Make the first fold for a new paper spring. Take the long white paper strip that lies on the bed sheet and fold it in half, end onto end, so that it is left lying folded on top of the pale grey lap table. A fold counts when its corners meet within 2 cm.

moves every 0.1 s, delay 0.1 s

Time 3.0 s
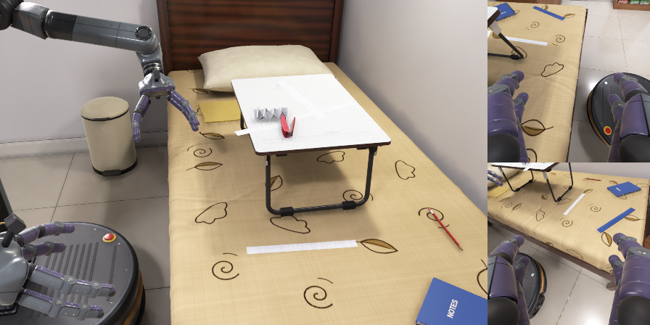C532 R427641378563557554561507421151t522413676i522587676m478587676r478413676e318564418 L442651526524566429404504471151t522588676i522412676m478412676r478588676e324572567

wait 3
R500499500e499503500 L500499500e499503501
Re498505501 Le498505501
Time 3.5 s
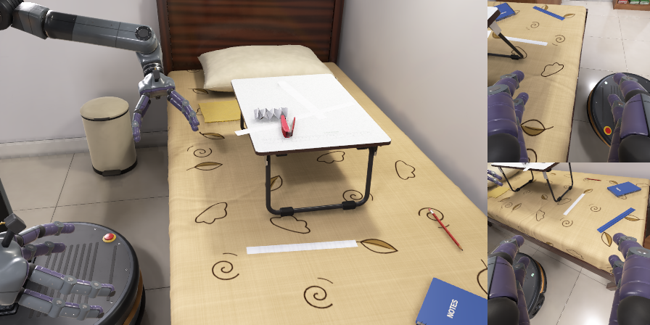C532 R427641378563557554561507421151t522413676i522587676m478587676r478413676e318564418 L442651526524566429404504471151t522588676i522412676m478412676r478588676e324573567

Re497506501 Le498506501
Re497506501 Le498507501
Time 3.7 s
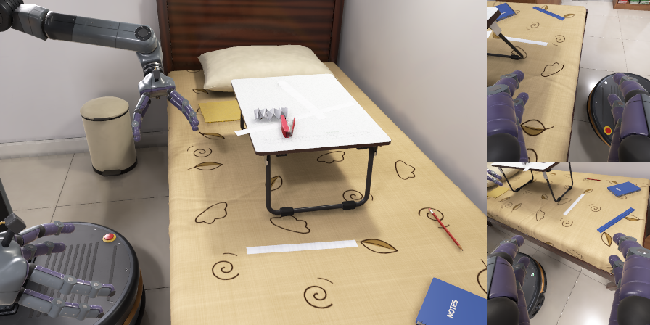C532 R427641378563557554561507421151t522413676i522587676m478587676r478413676e317565418 L442651526524566429404504471151t522588676i522412676m478412676r478588676e323574567

Re497507501 Le497508501
Re496508501 Le497510501
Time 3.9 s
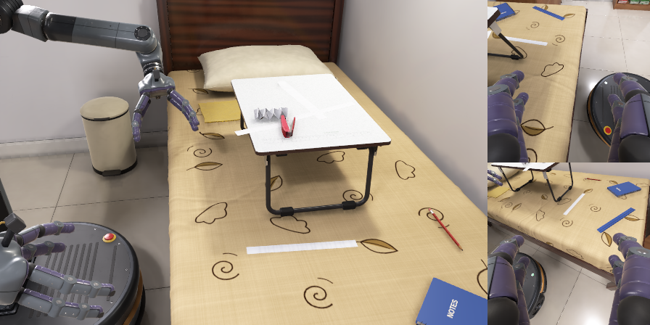C532 R427641378563557554561507421151t522413676i522587676m478587676r478413676e317567418 L442651526524566429404504471151t522588676i522412676m478412676r478588676e323576567

Re496510501 Le497511501
Re495511501 Le497512502
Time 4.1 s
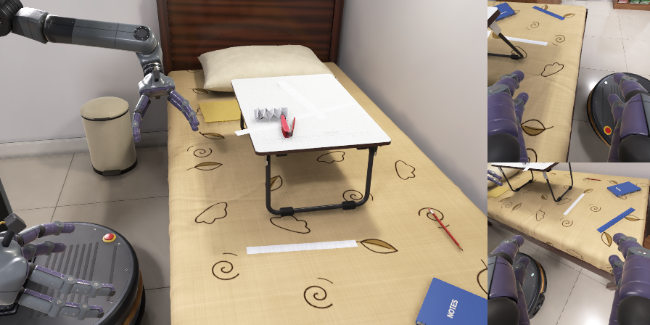C532 R427641378563557554561507421151t522413676i522587676m478587676r478413676e316569418 L442651526524566429404504471151t522588676i522412676m478412676r478588676e322579567

Re495512501 Le497513502
R500499500e495513501 Le497515502
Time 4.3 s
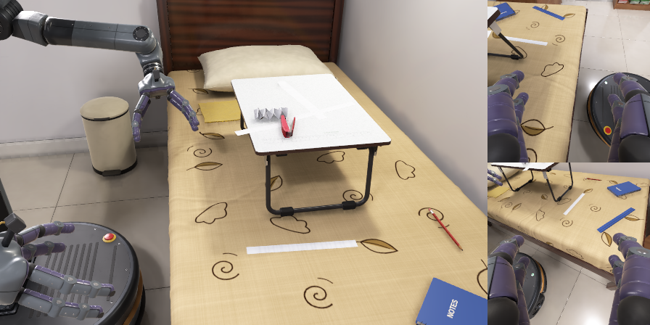C532 R427641378563557554561507421151t522413676i522587676m478587676r478413676e315572419 L442651526524566429404504471151t522588676i522412676m478412676r478588676e321582568

Re495514501 Le497516502
Re495515500 Le497516503
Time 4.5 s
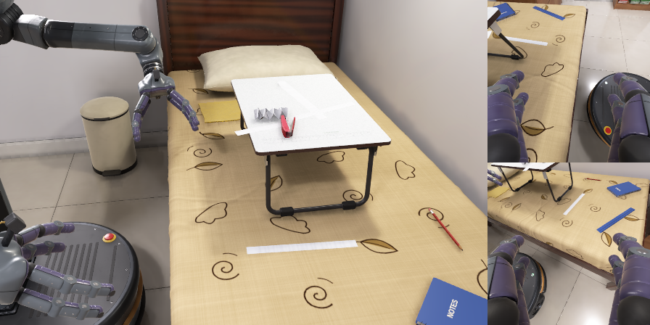C532 R427641378563557554561507421151t522413676i522587676m478587676r478413676e314575419 L442651526525566429404504471151t522588676i522412676m478412676r478588676e320585568

Re495515500 Le497517503
Re495516500 Le497518502
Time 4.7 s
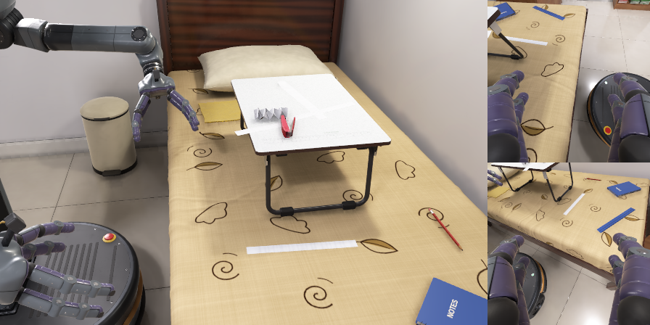C532 R427641378562557554561507421151t522413676i522587676m478587676r478413676e312578419 L442651526525566429404504471151t522588676i522412676m478412676r478588676e319589569

Re496517500 Le498519502
Re496517500 Le498519503
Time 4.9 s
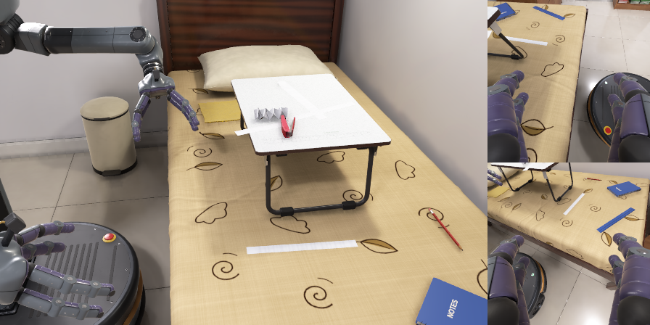C532 R427641378563557554561507421151t522413676i522587676m478587676r478413676e311582419 L442651526524566429404504471151t522588676i522412676m478412676r478588676e319593569

Re496517500 Le498519503
Re496517499 L500499500e499519502
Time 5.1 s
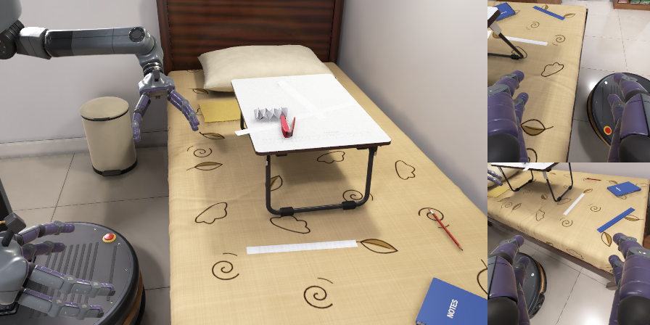C532 R427641378562557554561507421151t522413676i522587676m478587676r478413676e310586419 L442651526525566429404504471151t522588676i522412676m478412676r478588676e318597570

Re496517499 Le499519502
Re496517499 Le500519503
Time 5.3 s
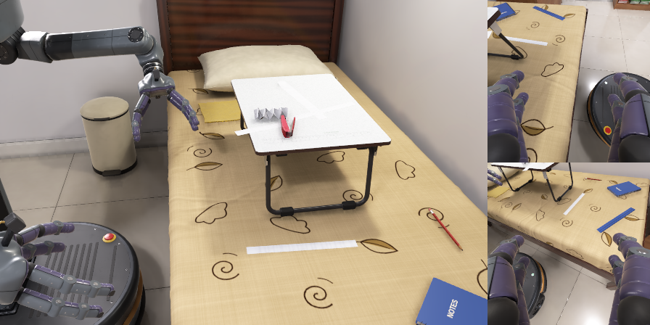C532 R427641378563557554561507421151t522413676i522587676m478587676r478413676e309589419 L442651526525566429404504471151t522588676i522412676m478412676r478588676e318602570

Re497517499 Le500519503
Re497517499 Le500519502
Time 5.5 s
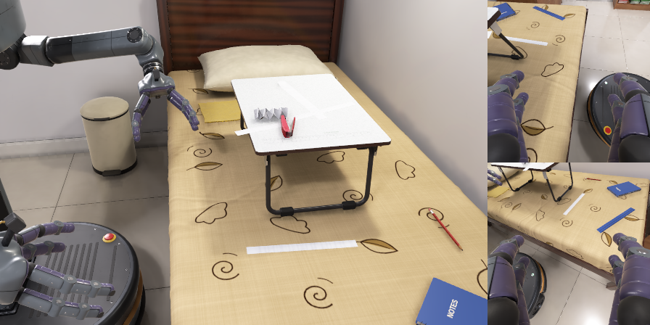C532 R427641378563557554561507421151t522413676i522587676m478587676r478413676e308593419 L442651526525566429404504471151t522588676i522412676m478412676r478588676e318606571

Re497517498 Le501519502
Re497517498 Le501520503
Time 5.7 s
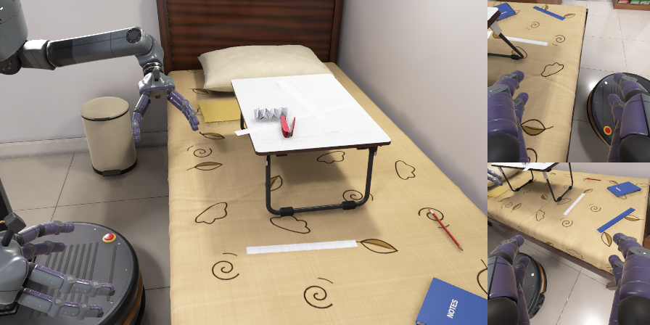C532 R427641378562557554561507421151t522413676i522587676m478587676r478413676e308597418 L442651526524566429404504471151t522588676i522412676m478412676r478588676e318610571

Re498518498 Le502520503
Re498518498 Le502520502
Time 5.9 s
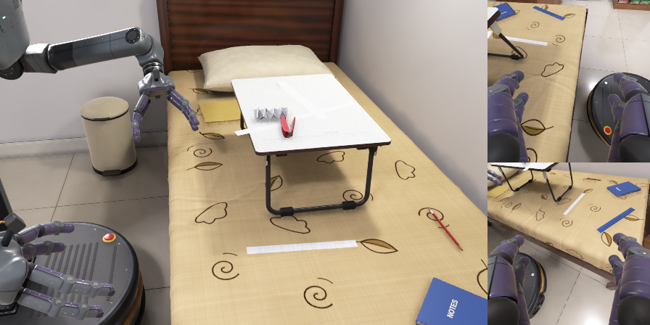C532 R427641378563557554561507421151t522413676i522587676m478587676r478413676e307601418 L442651526525566429404504471151t522588676i522412676m478412676r478588676e318615572

Re498518497 Le502520502
Re498518497 Le503520502
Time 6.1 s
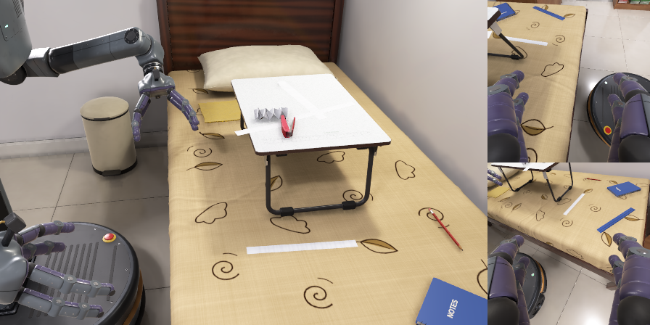C532 R427641378563557554561507421151t522413676i522587676m478587676r478413676e307605417 L442651526525566429404504471151t522588676i522412676m478412676r478588676e318619572

Re498518497 Le503520502
Re498518497 Le504520502
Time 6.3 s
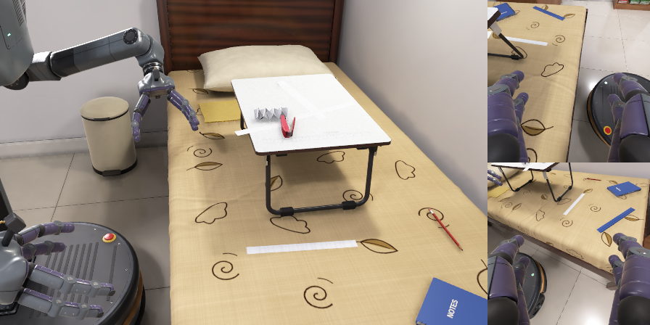C532 R427641378563557554561507421151t522413676i522587676m478587676r478413676e306609417 L442651526525566429404504471151t522588676i522412676m478412676r478588676e319624573

Re499518496 Le504521502
Re499518496 L501501500e505521502
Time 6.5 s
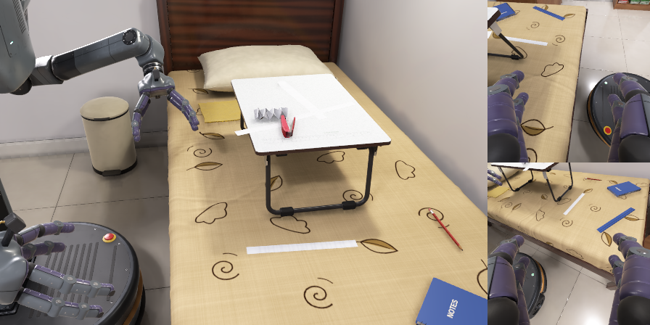C532 R427641378563557554561507421151t522413676i522587676m478587676r478413676e306613416 L442651526525566429404504471151t522588676i522412676m478412676r478588676e320628573

Re499518496 Le505521503
R500501500e500517496 Le505519502
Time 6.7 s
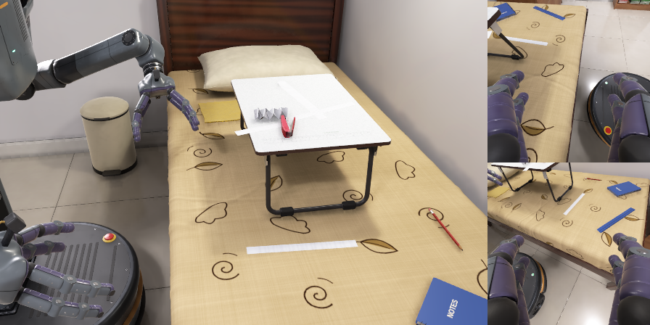C532 R427641378563557554561507421151t522413676i522587676m478587676r478413676e305617415 L443651526525566429404504471151t522588676i522412676m478412676r478588676e321633574

Re500514497 Le504515502
Re500511497 Le503512502
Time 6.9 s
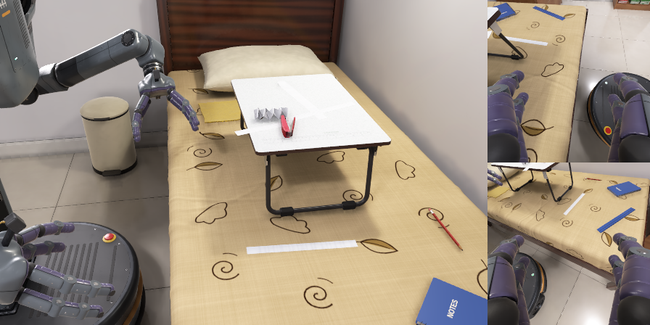C532 R427641378563557554561507421151t522413676i522587676m478587676r478413676e305620414 L442651526525566429404504471151t522588676i522412676m478412676r478588676e322636574

Re500510497 Le503511501
Re500509498 Le503510501
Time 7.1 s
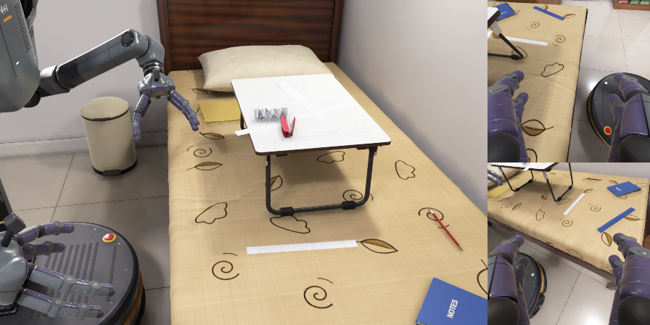C532 R427641378563557554561507421151t522413676i522587676m478587676r478413676e305622414 L442651526525566429404504471151t522588676i522412676m478412676r478588676e322639575

Re500508498 L500501500e502508501
Le502507501
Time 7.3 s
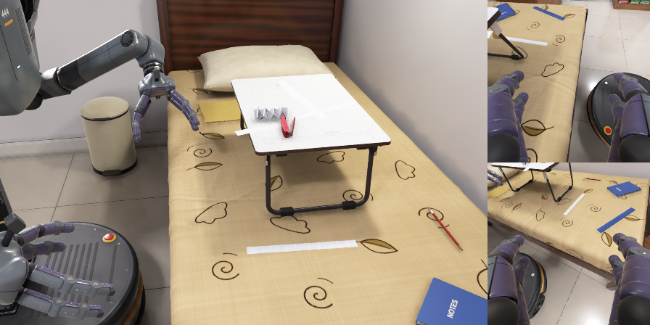C532 R427641378563557554561507421151t522413676i522587676m478587676r478413676e305624413 L443651526525566429404504471151t522588676i522412676m478412676r478588676e323641575

hold
hold
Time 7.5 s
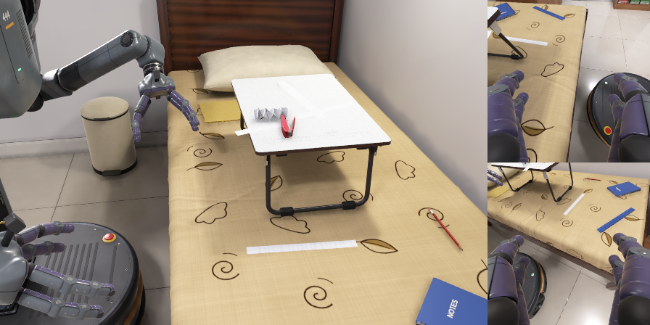C532 R427641378563557554561507421151t522413676i522587676m478587676r478413676e305624413 L442651526525566429404504471151t522588676i522412676m478412676r478588676e323642575

hold
hold
R516503508500498499500t500506500i500494500m500494500r500506500
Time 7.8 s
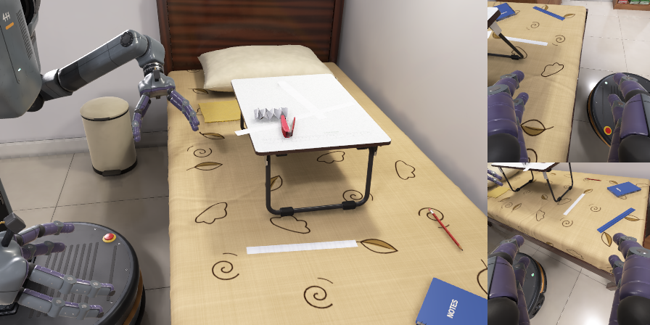C532 R427641378563557554561507421151t522413676i522587676m478587676r478413676e305625413 L443651526524566429404504471151t522588676i522412676m478412676r478588676e323642575

R532506517499495497500t500512500i500488500m500488500r500512500
R540507520498493497500t500511500i500489500m500489500r500511500
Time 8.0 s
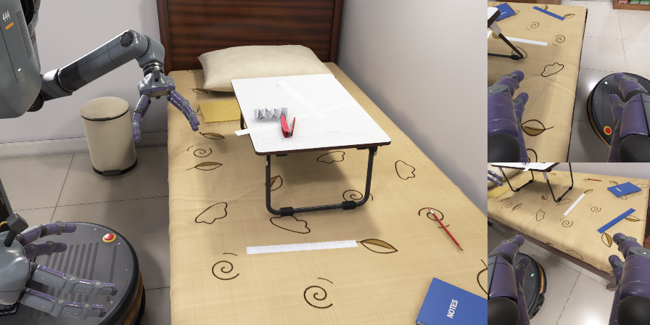C532 R432642381562556555563506423147t522417676i522583676m478583676r478417676e309627410 L442651526525566429404504471151t522588676i522412676m478412676r478588676e323642575

R542506522497491498500t500508500i500489500m500489500r500511500
R544505524495490499500t500506500i500489500m500489500r500511500
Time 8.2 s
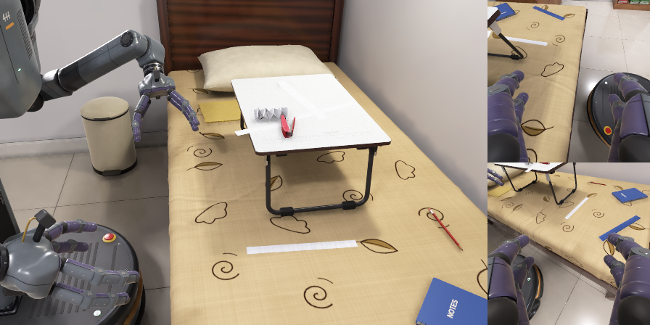C532 R441644386560555559568504427131t522425676i522575676m478575676r478425676e314629404 L443651526524566429404504471151t522588676i522412676m478412676r478588676e323642575

R545505524493489499500t500505500i500489500m500489500r500511500
R544505523491487500500t500506500i500489500m500489500r500511500
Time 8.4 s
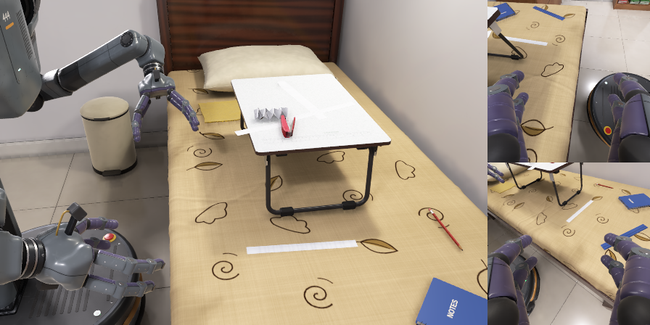C532 R450645392555557561574500433120t522429676i522568676m478568676r478432676e321630397 L442651526524566429404504471151t522588676i522412676m478412676r478588676e323642575

R542505522489487500500t500507500i500489500m500489500r500511500
R539505520488487500500t500508500i500489500m500489500r500511500
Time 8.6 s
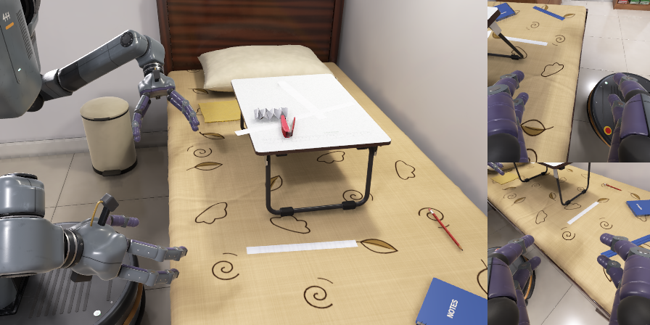C532 R460646397548562562581496442110t522432676i522561676m478561676r478439676e330630388 L442651526524566429404504471151t522588676i522412676m478412676r478588676e323642575

R536505519487487501500t500508500i500489500m500489500r500511500
R533505518487488501500t500509500i500489500m500489500r500511500
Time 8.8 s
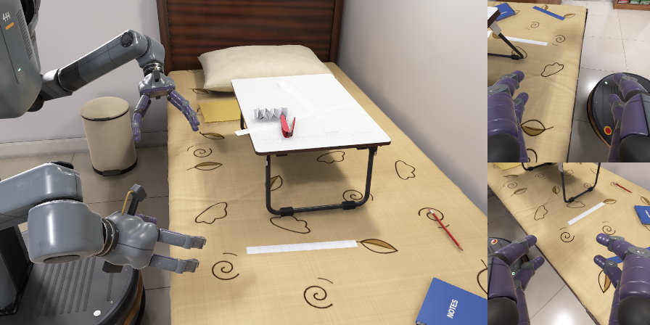C532 R468648402541567561587491451098t522438676i522555676m478555676r478445676e340629380 L442651526524566429404504471151t522588676i522412676m478412676r478588676e323642575

R531505517487489500500t500509500i500488500m500488500r500512500
R529504516486489500500t500509500i500488500m500488500r500512500
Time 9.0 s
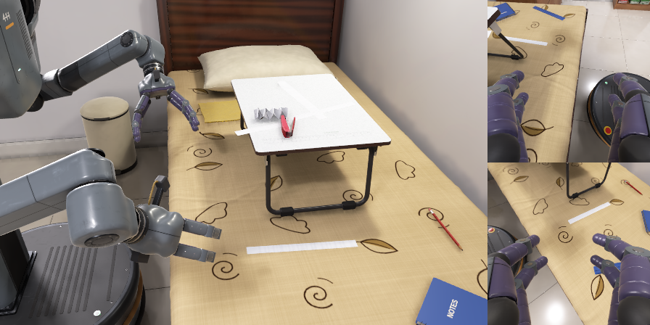C532 R475649406535573558591488461085t522443676i522548676m478548676r478452676e349626373 L443651526524566429404504471151t522588676i522412676m478412676r478588676e323642575

R529505516486489500500t500509500i500488500m500488500r500512500
R530506517486489500500t500511500i500495500m500495500r500505500
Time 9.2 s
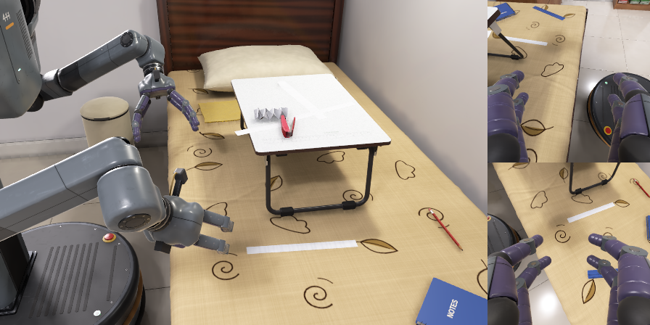C532 R480650409531578554594485468075t522448676i522542676m478542676r478458676e354624370 L442651526525566429404504471151t522588676i522412676m478412676r478588676e323642575

R530507517486489499500t500512500i500494500m500494500r500506500
R531508517488491498500t500512500e542478482
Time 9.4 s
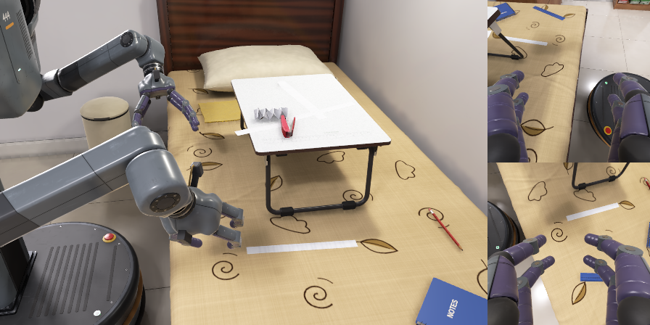C532 R488652413525585547596482481061t522456676i522537676m478537676r478463676e369617363 L443651526525566429404504471151t522588676i522412676m478412676r478588676e323642575

R531509518490493498500t500504499i500492498m500492498r500508498e541479487
R531510517492494498500t500502500i500498500m500498500r500502500e539490499
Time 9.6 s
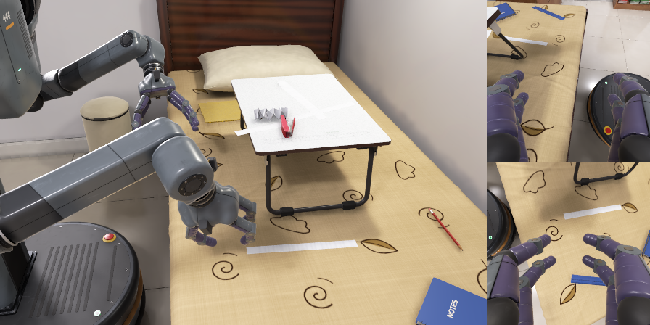C532 R495655417523588540597479489051t522464676i522533676m478534676r478467676e379612360 L442652526524566429404504471151t522588676i522412676m478412676r478588676e323643575

R533512518493496498500t500506498i500493498m500493498r500507498e536508515
R535515520494497497500t500516497i500482495m500482495r500518495e535516524
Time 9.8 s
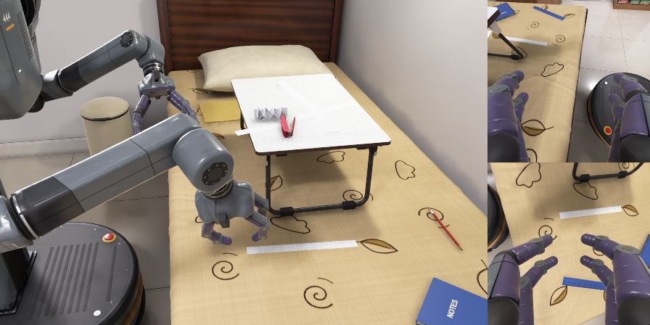C532 R501657421522591536597478495048t522464676i522531676m478531676r478469676e387614363 L442651526524566429404504471151t522588676i522412676m478412676r478588676e324643575

R537518522494497497500t500501500i500501500m500501500r500499500
R539520523494498498500t500496501i500508502m500508502r500492502
